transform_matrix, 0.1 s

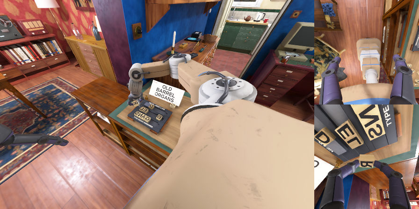R 478 -447 82, 36 -22 -91, 51 86 0, 31, tips 0 -24 146, 0 23 146. L 346 30 339, 0 0 -100, 0 -100 0, 126, tips 0 75 146, 0 -74 147. Base. Head -58 45. Camera 63 -71 611, 37 -60 -71, -85 -53 0
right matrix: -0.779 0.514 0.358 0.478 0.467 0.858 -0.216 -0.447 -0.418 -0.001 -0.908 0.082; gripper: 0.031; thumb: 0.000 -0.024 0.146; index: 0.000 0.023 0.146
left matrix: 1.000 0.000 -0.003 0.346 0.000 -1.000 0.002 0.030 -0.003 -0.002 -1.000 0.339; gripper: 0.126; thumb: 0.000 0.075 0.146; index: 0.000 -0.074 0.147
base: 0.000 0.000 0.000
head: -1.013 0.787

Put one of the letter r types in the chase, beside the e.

right matrix: -0.885 0.241 0.399 0.418 0.217 0.971 -0.105 -0.453 -0.413 -0.006 -0.911 0.082; gripper: 0.016; thumb: 0.000 -0.010 0.142; index: 0.000 0.003 0.139
left matrix: 1.000 0.000 -0.002 0.345 0.000 -1.000 0.003 0.030 -0.002 -0.003 -1.000 0.339
